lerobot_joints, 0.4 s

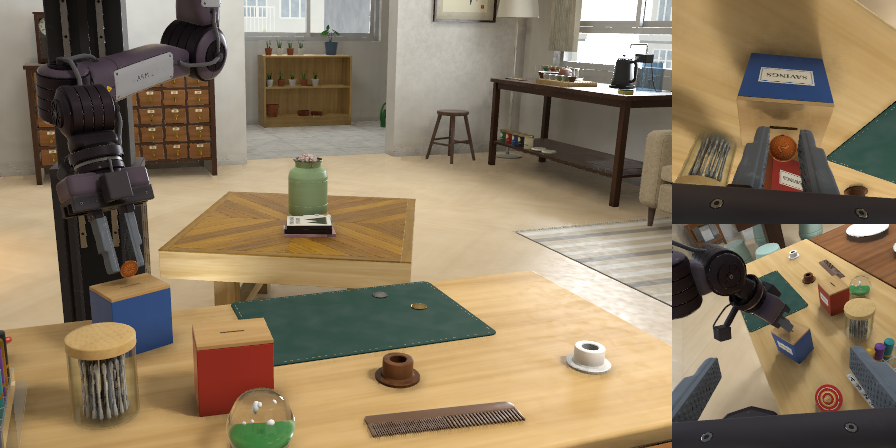R joints -1 70 -30 109 -41 31 -146, 363 -162 298, 9 90 -43, 97 -17 -16, 110. L joints -13 -4 -38 91 67 -54 4, 372 96 115, 32 22 -92, -55 84 1, 24. Torso joints 931. Base. Camera 1317 220 419, -95 16 -26, 16 99 1
{"right_j1.pos": -1.3, "right_j2.pos": 70.0, "right_j3.pos": -29.9, "right_j4.pos": 108.9, "right_j5.pos": -41.4, "right_j6.pos": 30.9, "right_j7.pos": -145.8, "right_grip.pos": 100, "left_j1.pos": -12.5, "left_j2.pos": -4.0, "left_j3.pos": -38.1, "left_j4.pos": 90.6, "left_j5.pos": 67.1, "left_j6.pos": -54.2, "left_j7.pos": 4.3, "left_grip.pos": 22, "t1.pos": 931.3, "forward.pos": 0.0, "left.pos": 0.0, "turn_left.pos": 0.0}

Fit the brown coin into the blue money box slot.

{"right_j1.pos": -1.3, "right_j2.pos": 70.0, "right_j3.pos": -29.9, "right_j4.pos": 108.9, "right_j5.pos": -41.4, "right_j6.pos": 30.9, "right_j7.pos": -145.8, "right_grip.pos": 100, "left_j1.pos": -13.1, "left_j2.pos": -3.8, "left_j3.pos": -37.4, "left_j4.pos": 91.0, "left_j5.pos": 65.8, "left_j6.pos": -54.2, "left_j7.pos": 5.1, "left_grip.pos": 18, "t1.pos": 931.3, "forward.pos": 0.1, "left.pos": 0.0, "turn_left.pos": 0.0}
